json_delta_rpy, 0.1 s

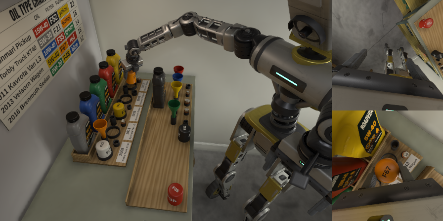R 348 -710 106, 6 -33 -94, -99 -17 0, 55. L 333 216 354, 0 0 -100, 0 -100 0, 110. Base. Camera 690 278 812, -36 -62 -69, -86 50 0

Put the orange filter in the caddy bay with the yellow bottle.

{"right": {"position": {"x": -0.2, "y": -4.6, "z": -4.7}, "rotation": {"roll": -0.2, "pitch": 0.1, "yaw": -1.9}, "grip": 0.41}}
